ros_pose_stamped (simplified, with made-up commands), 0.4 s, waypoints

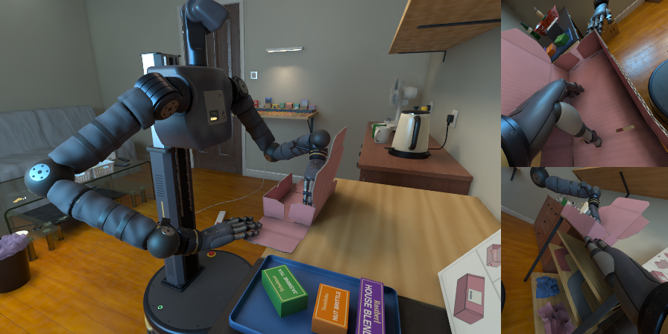R 307 -240 697, 25 49 -84, 47 69 54, 26, tips 55 104 75, 27 143 97, 7 146 110, -18 145 98, -40 123 86. L 460 49 766, 1 -3 -100, -9 100 -3, 96, tips 15 12 123, 21 -106 124, 4 -107 125, -12 -107 121, -28 -105 102. Base. Camera 631 -799 1154, -41 86 -31, 91 43 -1
right_pose: {position: {x: 0.3073, y: -0.2398, z: 0.6967}, orientation: {x: 0.273, y: 0.919, z: 0.281, w: 0.052}}
right_gripper: {position: 0.0258}
right_thumb: {thumb_x: 0.0553, thumb_y: 0.1037, thumb_z: 0.0745}
right_index: {index_x: 0.0269, index_y: 0.1432, index_z: 0.0971}
right_middle: {middle_x: 0.0066, middle_y: 0.1457, middle_z: 0.1100}
right_ring: {ring_x: -0.0176, ring_y: 0.1447, ring_z: 0.0976}
right_little: {little_x: -0.0400, little_y: 0.1228, little_z: 0.0855}
left_pose: {position: {x: 0.4602, y: 0.0488, z: 0.7655}, orientation: {x: -0.047, y: 0.999, z: -0.015, w: 0.004}}
left_gripper: {position: 0.0960}
left_thumb: {thumb_x: 0.0151, thumb_y: 0.0123, thumb_z: 0.1230}
left_index: {index_x: 0.0211, index_y: -0.1055, index_z: 0.1241}
left_middle: {middle_x: 0.0044, middle_y: -0.1066, middle_z: 0.1253}
left_ring: {ring_x: -0.0125, ring_y: -0.1068, ring_z: 0.1213}
left_little: {little_x: -0.0275, little_y: -0.1046, little_z: 0.1020}
base: {forward: 0.0000, left: 0.0000, turn_left: 0.000}

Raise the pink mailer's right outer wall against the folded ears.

right_pose: {position: {x: 0.3236, y: -0.2114, z: 0.6683}, orientation: {x: 0.354, y: 0.885, z: 0.298, w: 0.059}}
right_gripper: {position: 0.0262}
right_thumb: {thumb_x: 0.0554, thumb_y: 0.1036, thumb_z: 0.0745}
right_index: {index_x: 0.0269, index_y: 0.1427, index_z: 0.0965}
right_middle: {middle_x: 0.0055, middle_y: 0.1460, middle_z: 0.1097}
right_ring: {ring_x: -0.0176, ring_y: 0.1446, ring_z: 0.0977}
right_little: {little_x: -0.0400, little_y: 0.1228, little_z: 0.0856}
left_pose: {position: {x: 0.4602, y: 0.0491, z: 0.7545}, orientation: {x: -0.039, y: 0.999, z: -0.011, w: 0.001}}
left_thumb: {thumb_x: 0.0149, thumb_y: 0.0119, thumb_z: 0.1231}
left_index: {index_x: 0.0208, index_y: -0.1064, index_z: 0.1240}
left_middle: {middle_x: 0.0041, middle_y: -0.1069, middle_z: 0.1251}
left_ring: {ring_x: -0.0123, ring_y: -0.1072, ring_z: 0.1212}
left_little: {little_x: -0.0287, little_y: -0.1054, little_z: 0.1013}
base: {forward: -0.0001, left: 0.0000, turn_left: 0.000}
